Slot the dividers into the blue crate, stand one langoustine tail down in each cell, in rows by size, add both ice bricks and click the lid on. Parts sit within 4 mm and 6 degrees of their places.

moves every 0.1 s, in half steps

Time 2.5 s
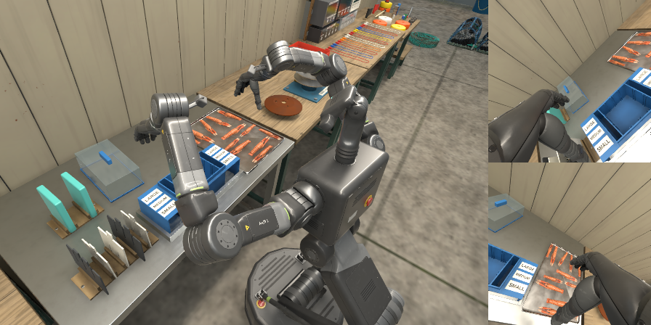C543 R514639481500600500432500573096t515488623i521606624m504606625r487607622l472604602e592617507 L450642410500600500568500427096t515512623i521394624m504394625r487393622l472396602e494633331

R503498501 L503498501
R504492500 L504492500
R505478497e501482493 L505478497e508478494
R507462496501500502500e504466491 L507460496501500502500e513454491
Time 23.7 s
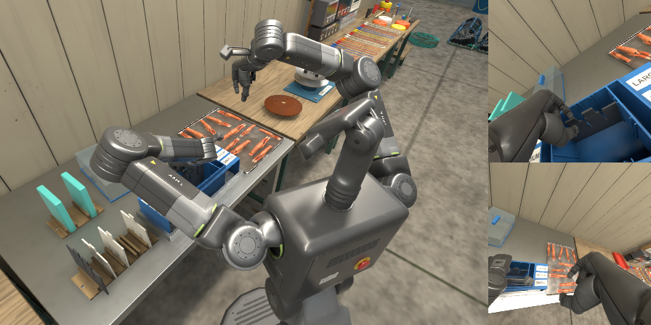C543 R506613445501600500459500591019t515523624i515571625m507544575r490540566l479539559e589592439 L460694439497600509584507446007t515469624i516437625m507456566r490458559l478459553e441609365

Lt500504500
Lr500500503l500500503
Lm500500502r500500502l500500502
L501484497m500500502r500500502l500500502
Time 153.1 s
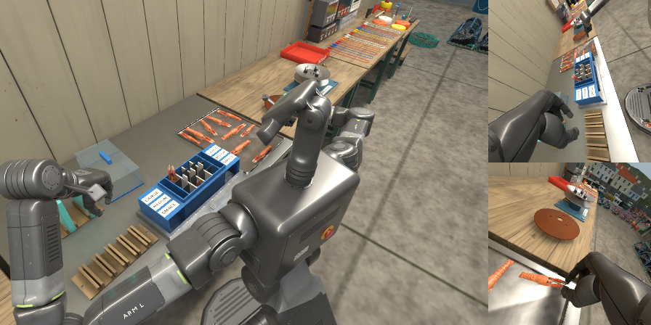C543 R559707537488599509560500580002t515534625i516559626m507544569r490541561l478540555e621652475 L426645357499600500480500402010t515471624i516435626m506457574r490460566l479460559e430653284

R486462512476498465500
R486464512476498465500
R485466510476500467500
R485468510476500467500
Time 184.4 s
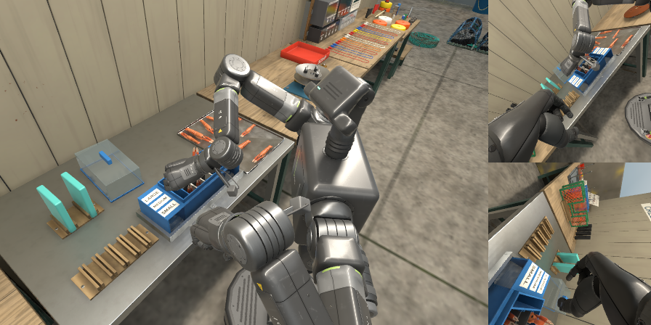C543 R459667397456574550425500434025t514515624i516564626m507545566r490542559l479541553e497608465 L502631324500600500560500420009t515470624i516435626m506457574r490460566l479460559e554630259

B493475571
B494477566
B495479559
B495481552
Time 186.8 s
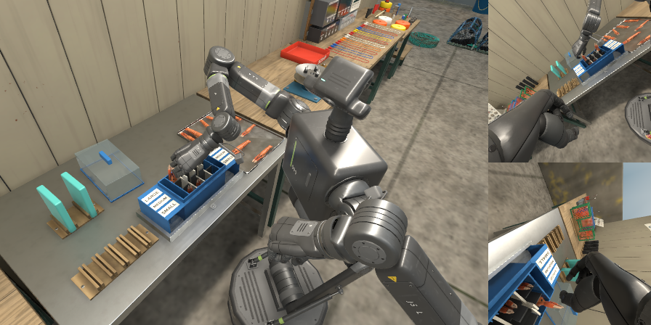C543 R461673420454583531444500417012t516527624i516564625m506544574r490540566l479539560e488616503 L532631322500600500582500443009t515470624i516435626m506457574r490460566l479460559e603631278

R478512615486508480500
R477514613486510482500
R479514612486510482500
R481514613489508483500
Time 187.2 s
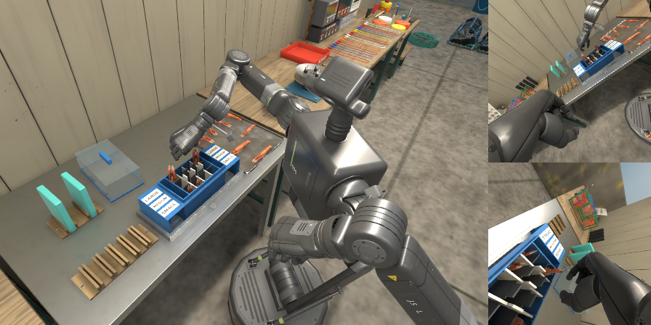C543 R457676443467591525439499421012t516527624i516565625m506544574r490540566l479539560e504628527 L532631322500600500582500443009t515470624i516435626m506457574r490460566l479460559e603631278

R494514615491508487500
R511514614493508490500
R523514612495508496500
R530514608499508498500
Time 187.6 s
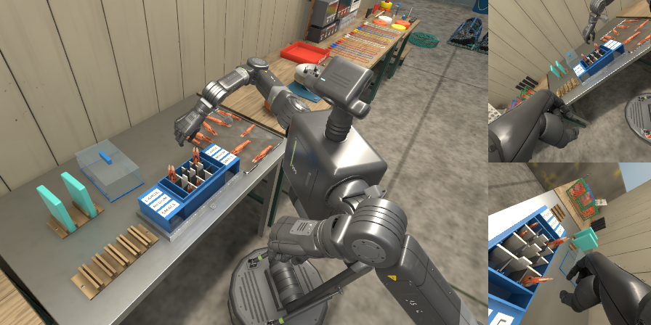C543 R459679466475594521435499424012t516527624i516565625m506544574r490540566l479539560e526640541 L532631322500600500582500443009t515470624i516435626m506457574r490460566l479460559e603631278

R533514604504508503500e611562529
R535516603507508505500e613568519
R535516603511510508500e612572508
R536516605513510512500e615562497
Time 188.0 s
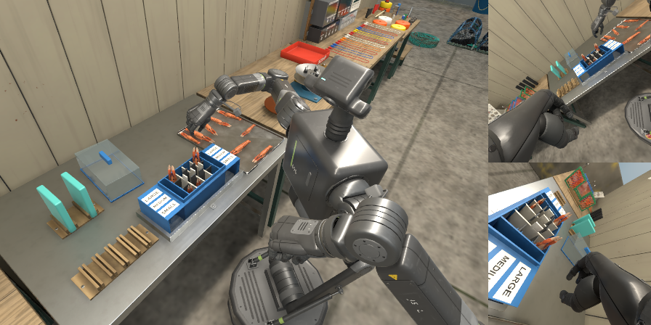C543 R466682488472593526430499428012t516527624i516565625m506544574r490540566l479539560e550654545 L532631322500600500582500443009t515470624i516435626m506457574r490460566l479460559e603630278

R537516604515508512500e615554488
R536516605518508513500e613548480
R535516603519508515500e608546470
R534518602516508514500e601536464
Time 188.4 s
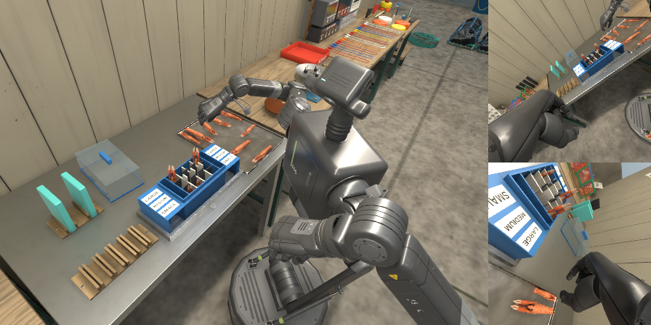C543 R474685510465586537426500432012t516527624i516565625m506544574r490540566l479539560e573665541 L532631322500600500582500443009t515470624i516435626m506457574r490460566l479460559e603630278

R534518602515508512500e595530461
R533522600514508511500e583524460
R528542585513508509500
R521570563510508506500e558492473
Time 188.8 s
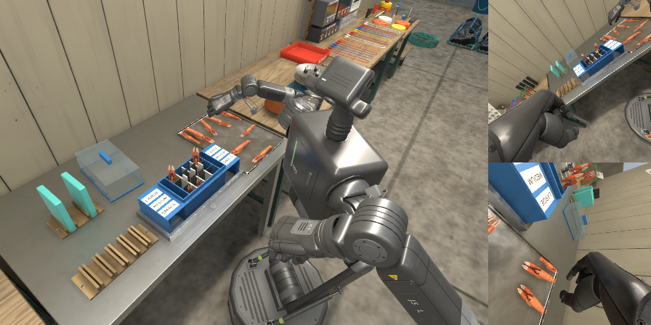C543 R480691531461579548423500437012t516527624i516565625m506544574r490540566l479539560e590670534 L532631322500600500582500443009t515470624i516435626m506457574r490460566l479460559e602630278

R508590534506506504500e540468491
R502598513503504501500e520460503
R499584498e504472507
R498562496500502500500e501484506
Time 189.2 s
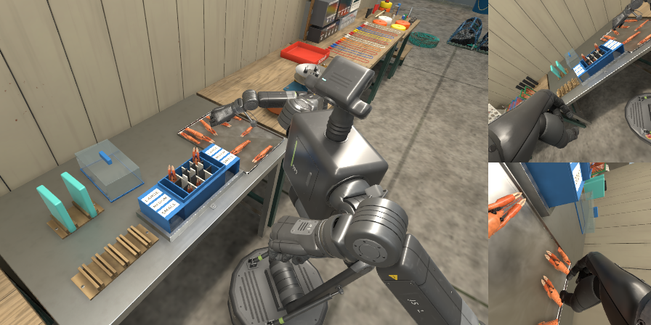C543 R482709535461577551421500439012t516527624i516565625m506544574r490540566l479539560e595664533 L532631322500600500582500443009t515470624i516435626m506457574r490460566l479460559e602630278

R498532496e497492504
R499512498
hold
hold
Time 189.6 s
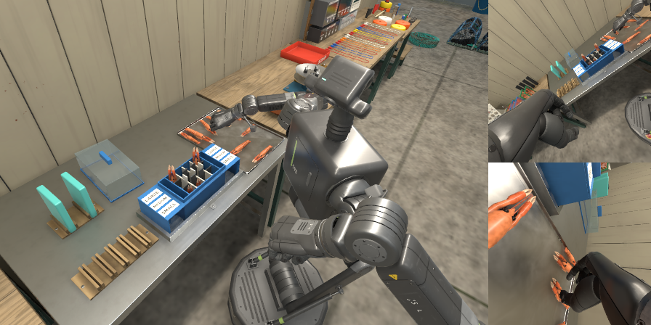C543 R482714535461577551420500440012t516527624i516565625m506544574r490540566l479539560e594663534 L532631322500600500582500443009t515470624i516435626m506457574r490460566l479460559e602630278

hold
hold
R497498499
R496498497
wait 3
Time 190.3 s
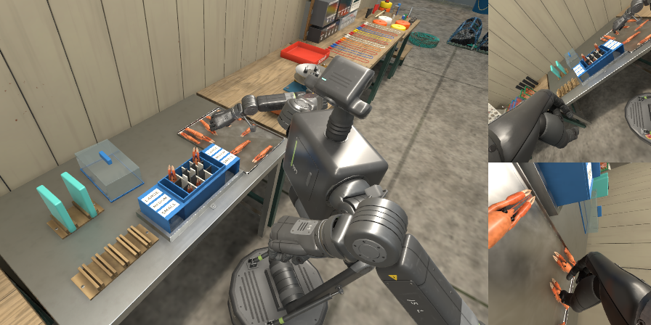C543 R482713535461577551420500440012t516527624i516565625m506544574r490540566l479539560e594663534 L532631322500600500582500443009t515470624i516435626m506457574r490460566l479460559e602630278

R497518499e499496503
R497538499e496496505
R500546500e496496505
R499540498e494496505
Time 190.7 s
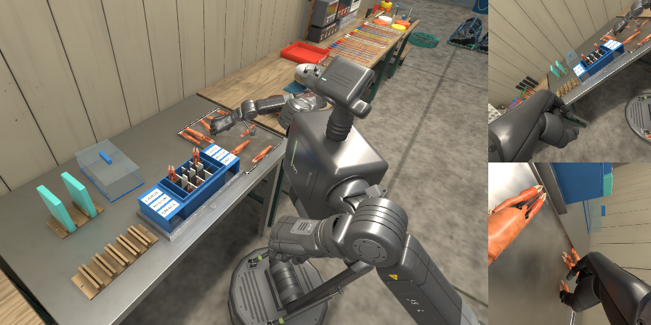C543 R482720535461577551420500440012t516527624i516565625m506544574r490540566l479539560e593663534 L532631322500600500582500443009t515470624i516435626m506457574r490460566l479460559e603630278

R500526500
hold
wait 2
R497500499t499502500i499499500
Rt500504500i500497500
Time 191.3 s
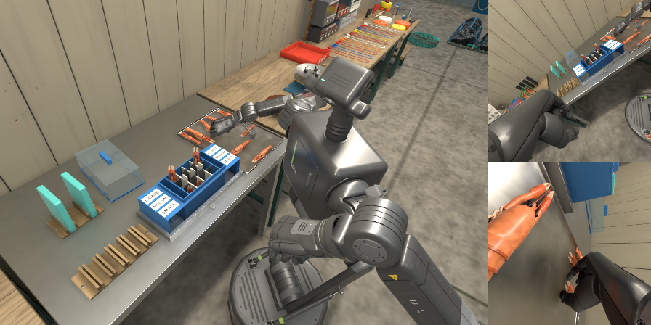C543 R482723535461577551420500440012t515528624i515565625m506544574r490540566l479539560e592663535 L532631322500600500582500443009t515470624i516435626m506457574r490460566l479460559e602630278

Rt500504500
Rt500504500i500496500
Rt500503500
Rt499503500i500497500
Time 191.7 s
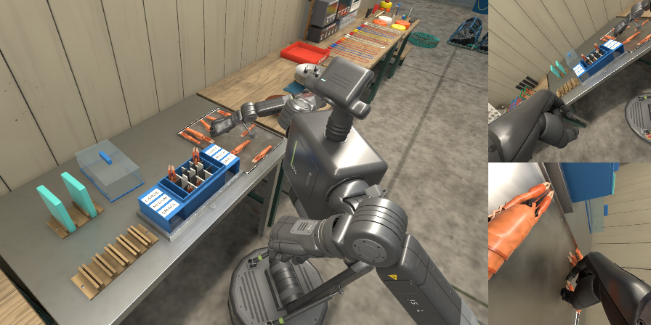C543 R482723535461577551420500440006t515532624i515562625m506544574r490540566l479539560e592663535 L532631322500600500582500443009t515470624i516435626m506457574r490460566l479460559e602630278

Rt500499500i500499500
Rt500504499i500496499m500500498r500500499l500500499
R498498501t501503499m500500497r500500497l500500498
R496486505493500495500t501505499i501496499m500500497l500500497
R493474508486500489500t500504499m500500497r500500497
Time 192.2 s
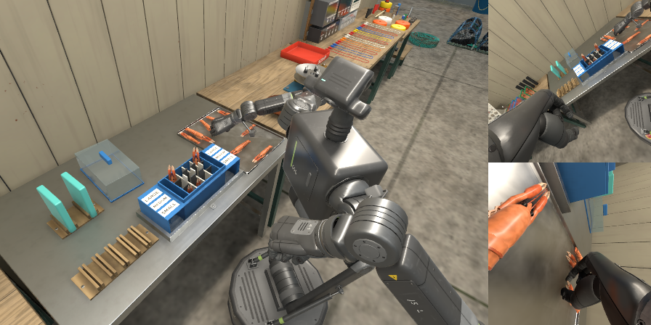C543 R482721535463579549420500440004t515533624i516560625m506544572r490540563l479539557e591660536 L532631322500600500582500443009t515470624i516435626m506457574r490460566l479460559e602631278

R490460512477500482500m500500497r500500497l500500498
R488454515474500480500i500497499r500501498l500501498e446386530
R483450515470500477500m500500498e458422519
R483448515469502478500
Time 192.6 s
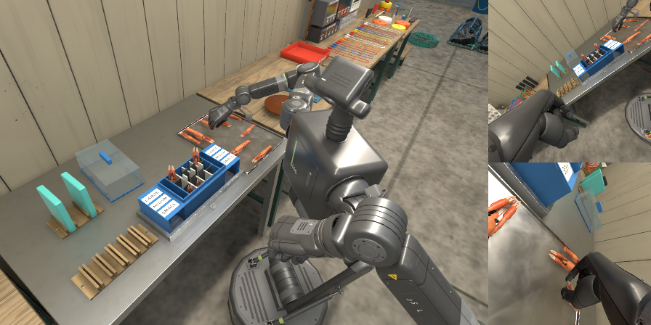C543 R480713538475591533420500440004t515533624i516560625m506544569r490541561l479540555e582641542 L532631322500600500582500443009t515470624i516435626m506457574r490460566l479460559e602630278

R484448513468500476500
R487448514468500476500
R487452514468500476500t501504499i501496499r500500499
R485454514468500476500m500500499l500500499
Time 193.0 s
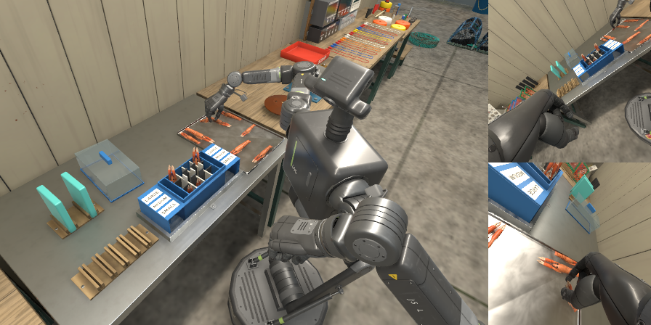C543 R478703540491599511420500440004t515533624i516560625m506544568r490541561l479540555e575641544 L532631322500600500582500443009t515470624i516435626m506457574r490460566l479460559e602630278

R485458514468500476500t501505499
R487460514468500476500i500495499
R487460514468500473500m500500499r500501499
R488462511469500475500t500506498i500494498
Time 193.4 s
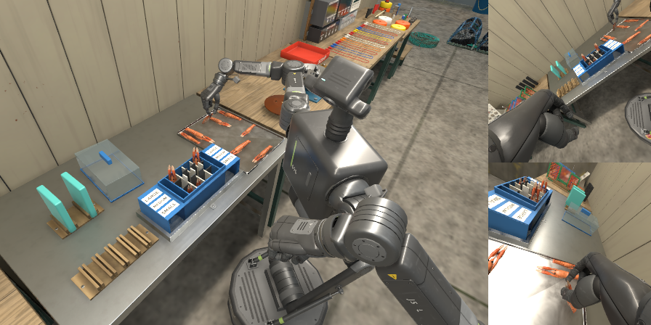C543 R476695543509599488421500439004t516533624i516560625m506544567r490542560l478540554e564642546 L532631322500600500582500443009t515470624i516435626m506457574r490460566l479460559e602630278

R488464511469500475500t500507498m500500499r499501499l500500499
R488466513469500475500i501494498m500500498r499500499
R488464511469500475500r500500498l500501499
R488460508469500475500i501493498
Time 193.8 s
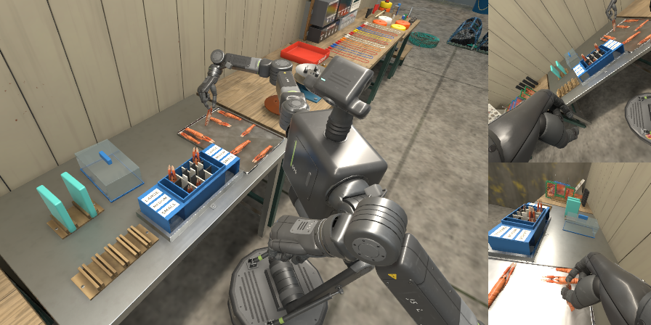C543 R475687544525591467420499439004t515533624i516560625m507544565r490542558l478541553e551642546 L532631322500600500582500443009t515470624i516435626m506457574r490460566l479460559e602631278

R491450496469500475500t501507498l501501499
R496438479470498477500m500500499
R506440445479492481500
R513446415487484488500
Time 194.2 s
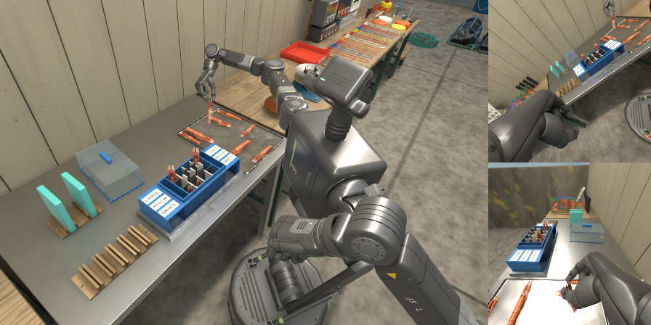C543 R475677540537580453422499438004t516533624i516560625m507544565r490542558l479541552e542642545 L532631322500600500582500443009t515470624i516435626m506457574r490460566l479460559e602631278

R518452394495478494500
R519454392495476496500
R518456390495474496500
R518458390495474496500
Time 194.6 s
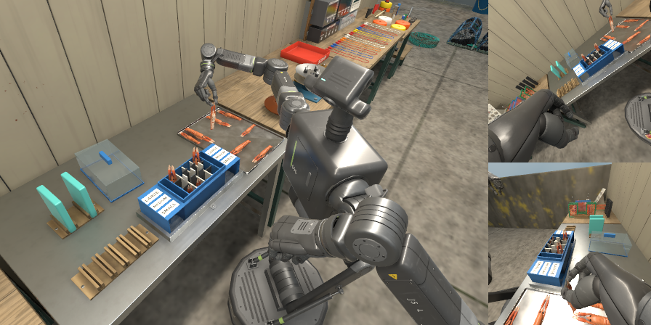C543 R480667516549576458435500424004t516533624i516560625m507544564r490542558l479541552e545641546 L532631322500600500582500443009t515470624i516435626m506457574r490460566l479460559e602631278

R518458390495474496500
R519458392495474496500
R512456391497474495500
R504454388496474493500
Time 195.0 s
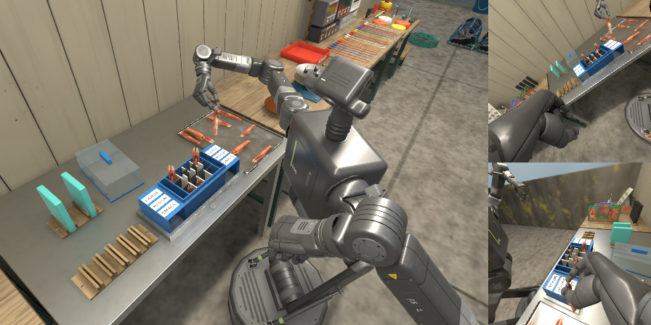C543 R484658494559574467450500413004t516533624i516560625m507544564r490542558l479541552e540641545 L532631322500600500582500443009t515470624i516435626m506457574r490460566l479460559e602631278

R488454392496474493500
R473452395495474494500
R464452395497474495500e392492461
R461452397497474495500e391486450
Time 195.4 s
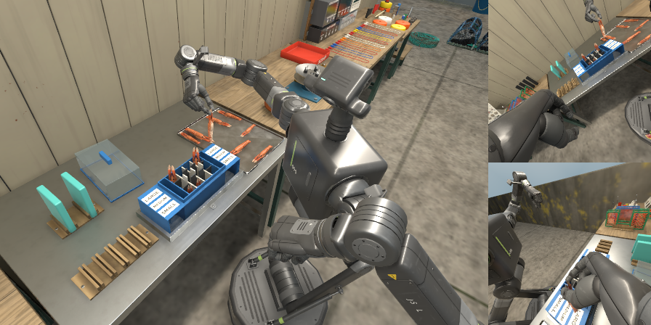C543 R479648473567571477468500405004t516533624i516560625m507544564r490542558l479541552e521641539 L532631322500600500582500443009t515470624i516435626m506457574r490460566l479460559e603630278

R463450396497474495500e389480437
R463454397498476492500e396480427
R463458397498478492500
R463466402499480494500
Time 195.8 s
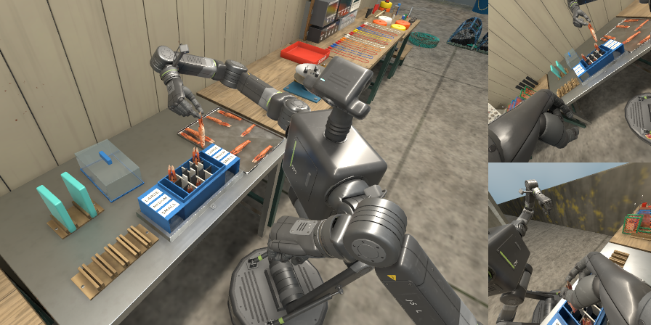C543 R472639452574567488484500401004t516533624i516560625m507544564r490542558l479541552e500637524 L531631322500600500582500443009t515470624i516435626m506457574r490460566l479460559e602631278

R473492426498486496500
R484522456499494498500
R495528485499498498500
hold
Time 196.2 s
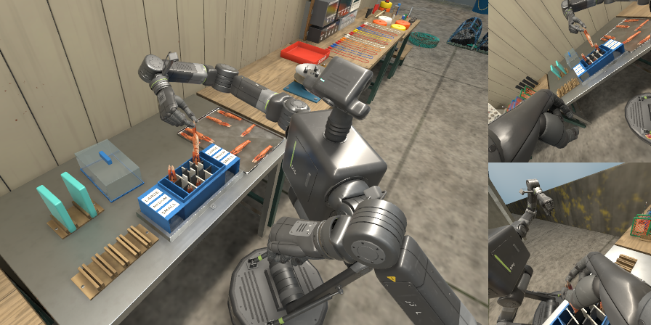C543 R469642444575565492490500401004t516533624i516560625m507544564r490542558l479541552e491637515 L531631322500600500582500443009t515470624i516435626m506457574r490460566l479460559e602631278

R502502504
hold
hold
hold
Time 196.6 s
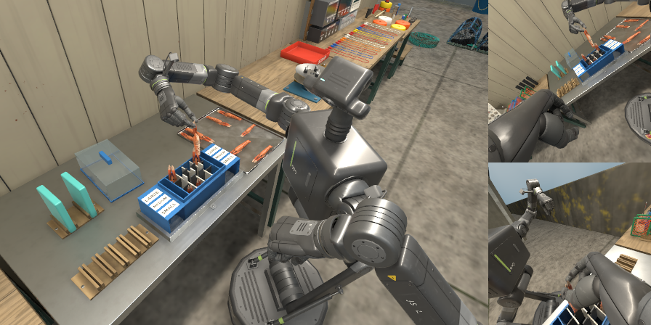C543 R469642444575565492490500401004t516533624i516560625m507544564r490542558l479541552e491637516 L531631322500600500582500443009t515470624i516435626m506457574r490460566l479460559e603631278

hold
R501498502
hold
hold
hold
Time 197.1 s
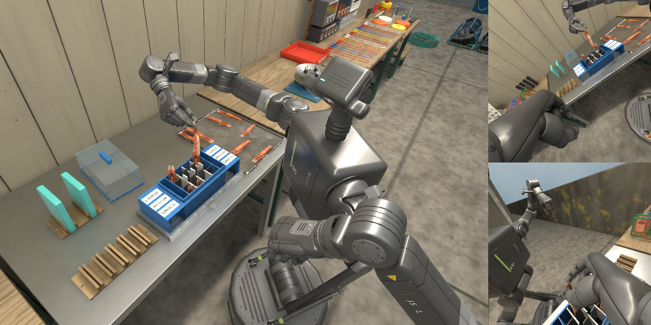C543 R469642444575565492490500401004t516533624i516560625m507544564r490542558l479541552e492637516 L531631322500600500582500443009t515470624i516435626m506457574r490460566l479460559e603631278

R500522500498500501500
R500546500496500502500
R500568500496500502500e513520516
R498576501496500502500
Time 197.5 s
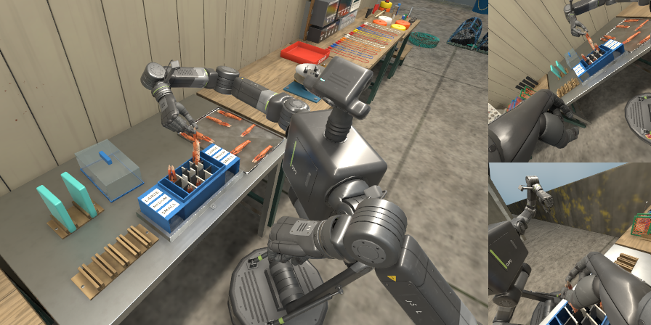C543 R469650444575566491490498401004t516533624i516560625m507544564r490542558l479541552e493640517 L531631322500600500582500443009t515470624i516435626m506457574r490460566l479460559e602631278

R498584501
R500586500
R501584502
R501584502
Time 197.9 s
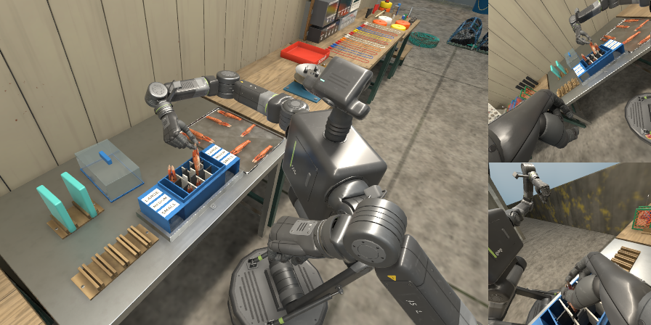C543 R469668444574566490490497401004t516533624i516560625m507544564r490542558l479541552e494646519 L531631322500600500582500443009t515470624i516435626m506457574r490460566l479460559e602631278

R500584500e503524501
R500582500e502520499
R500566500
R500548500
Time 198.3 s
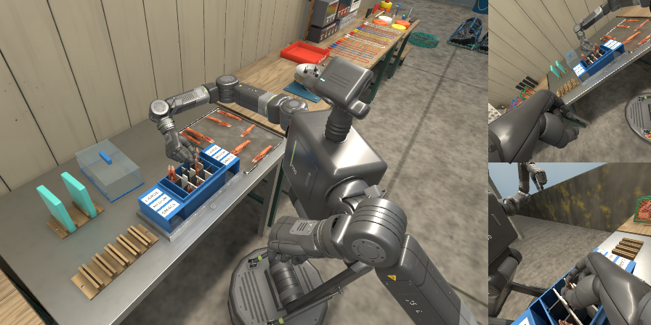C543 R469684444574566490490497401004t516533624i516560625m507544564r490542558l479541552e495651519 L531631322500600500582500443009t515470624i516435626m506457574r490460566l479460559e603631278

R500524500
R500508500
R498498501
hold
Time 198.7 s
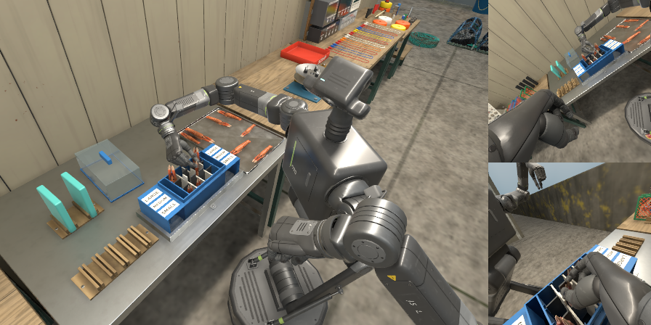C543 R469687444574566490490497401004t516533624i516560625m507544564r490542558l479541552e495652519 L531631322500600500582500443009t515470624i516435626m506457574r490460566l479460559e603631278

hold
R500500500
R500502500
R500504500
R498504501
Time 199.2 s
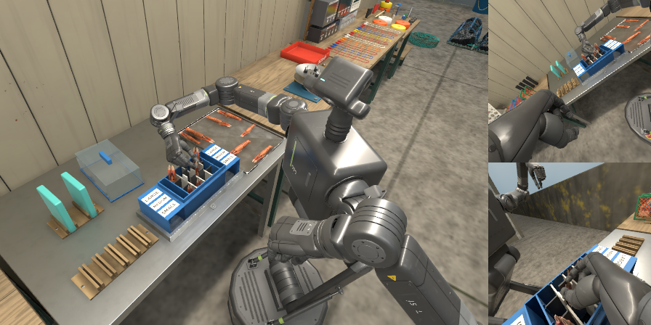C543 R469688444574566490490497401004t516533624i516560625m507544564r490542558l479541552e495652519 L531631322500600500582500443009t515470624i516435626m506457574r490460566l479460559e603631278

hold
hold
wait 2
R501500502
hold
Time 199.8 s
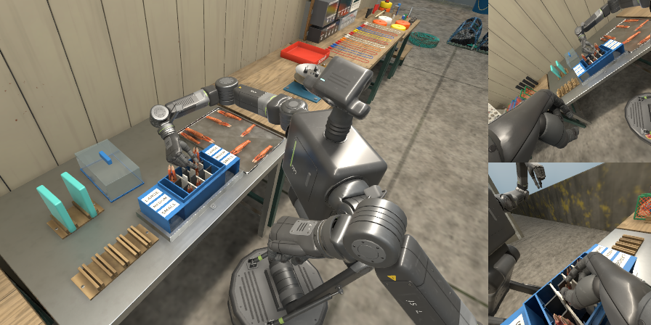C543 R469688444574566490490497401004t516533624i516560625m507544564r490542558l479541552e495653518 L531631322500600500582500443009t515470624i516435626m506457574r490460566l479460559e603631278

hold
hold
R500500500
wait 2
R500500500t500496500i500499500l501500500
Ri500499500
Rt501496500i500500499
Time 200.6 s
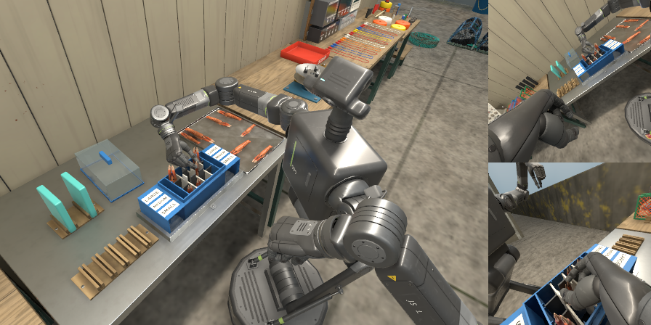C543 R469688444574566490490497401007t516530624i516560625m507544564r490542558l479541552e495653519 L531631322500600500582500443009t515470624i516435626m506457574r490460566l479460559e603631278

Rt500495500i500501500
Rt500494500
Rt499494500i500500501
Rt498496500
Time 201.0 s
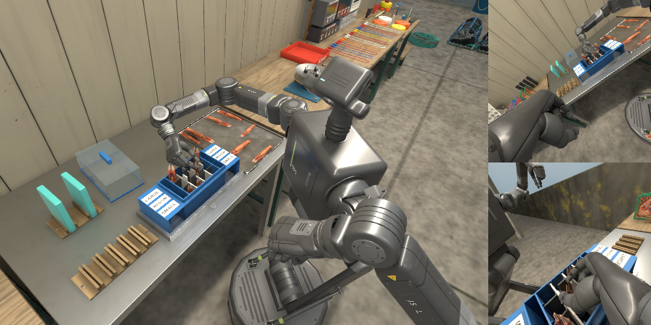C543 R469689444574566490490497401013t516524624i516561625m507544564r490542558l479541552e495653519 L531631322500600500582500443009t515470624i516435626m506457574r490460566l479460559e603631278

Ri500499500
hold
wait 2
R499498498
R500498496
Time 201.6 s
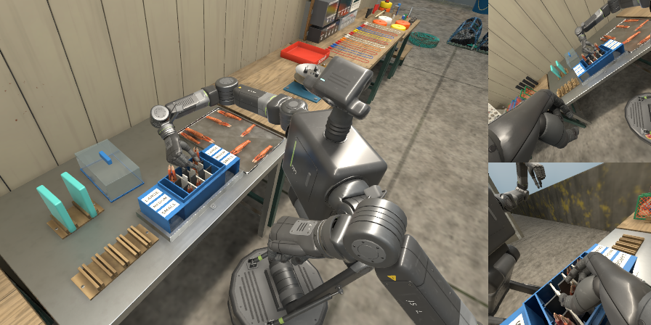C543 R469689444574566490490497401015t514522624i516560625m507544564r490542558l479541552e494653518 L531631322500600500582500443009t515470624i516435626m506457574r490460566l479460559e603631278

hold
R500498496
Rt500501500
R498498496t501502500
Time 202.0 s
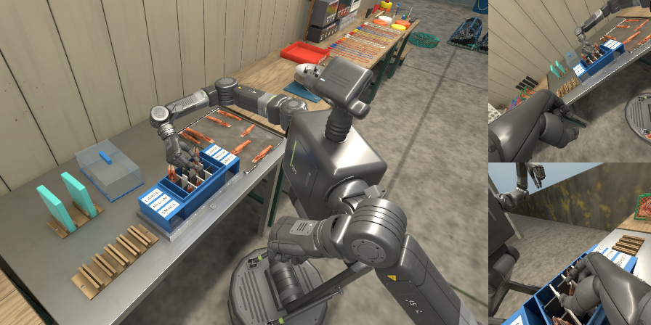C543 R469688443574566490490497401015t514522624i516560625m507544564r490542558l479541552e494653518 L531631322500600500582500443009t515470624i516435626m506457574r490460566l479460559e603631278

R500498496t501503500
hold
R500494500t500501500
R495478503t500499500
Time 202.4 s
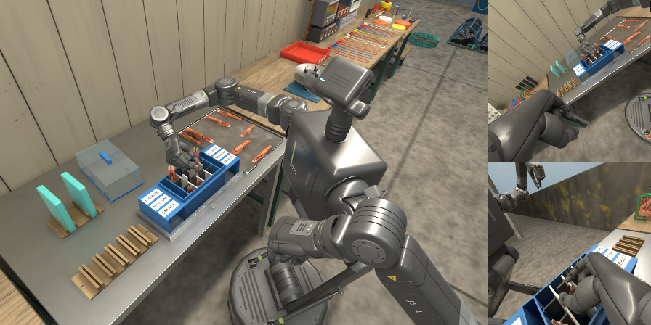C543 R469688443574566491490497401013t515524624i516560625m507544564r490542558l479541552e494653518 L531631322500600500582500443009t515470624i516435626m506457574r490460566l479460559e603631278

R485460505501500502500
R466452508505500509500
R450452512505500515500
R450460512505500515500
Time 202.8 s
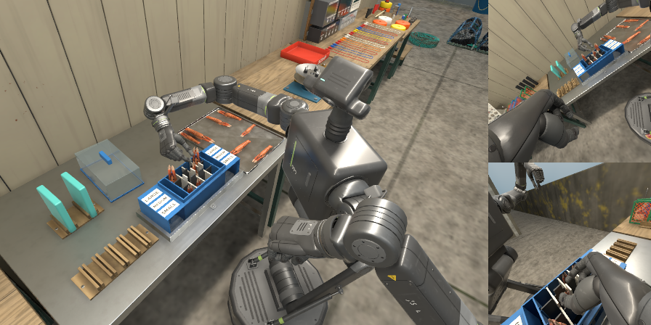C543 R462680444571570492490499401014t515523624i516560625m507544564r490542558l479541552e492649516 L532631322500600500582500443009t515470624i516435626m506457574r490460566l479460559e603631278

R460470509504500512500
R479484506
R493492504
hold
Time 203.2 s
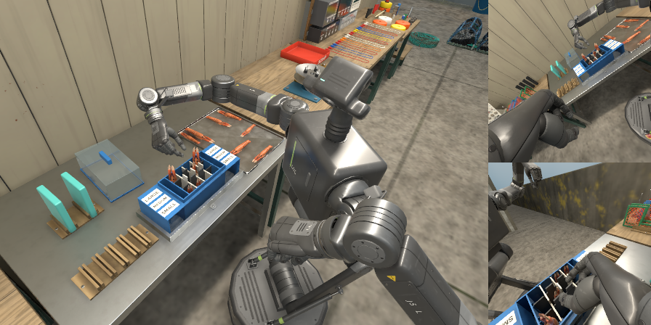C543 R457676446567574493490500401014t515523624i516560625m507544564r490542558l479541552e490647513 L531631322500600500582500443009t515470624i516435626m506457574r490460566l479460559e603631278

R500498500
hold
R506508499499500498500t500505500i499506500m500499506r500499505l500498504e502496504
R518522500499500494500
R525530501499500489500
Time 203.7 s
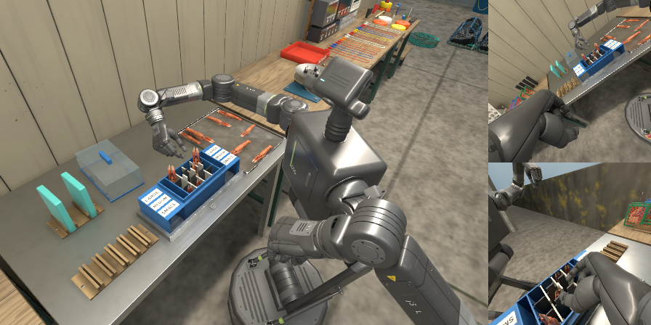C543 R458678446568573493490500401012t515526624i515564625m507543569r490541561l479540555e490647514 L531631322500600500582500443009t515470624i516435626m506457574r490460566l479460559e602631278

R527534500499500489500m500500502r500500502l500500502
R526532498m500500502r500500502l500500502
R521528498m500500502
R520524499499500498500m500500502r499500502l500500502
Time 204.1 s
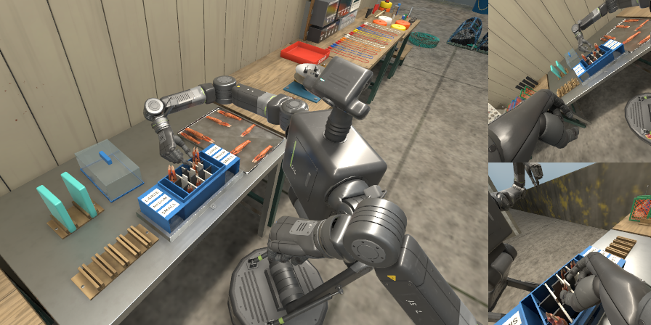C543 R463684445572569493490500401011t515528624i515566625m507543571r490541563l479539558e492650516 L531631322500600500582500443009t515470624i516435626m506457574r490460566l479460559e602631278

R517522498m499500502
R513518498m499500502r500500502
Rr500499501
Ri500499500
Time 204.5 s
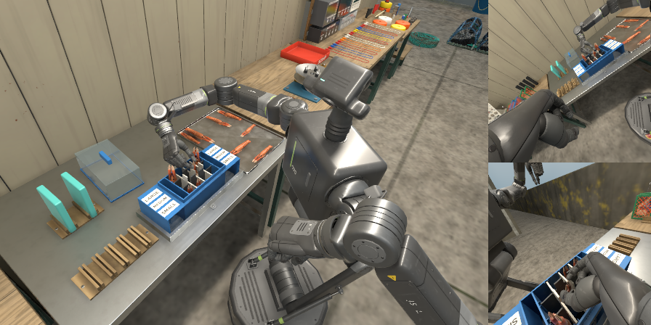C543 R466688445572569492490500401011t515528624i515566625m506543573r490541566l478540559e493652517 L531631322500600500582500443009t515470624i516435626m506457574r490460566l479460559e602631278

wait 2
Rt500505500i500495500m500501501
hold
Ri500495500
Rt500504500i501494500
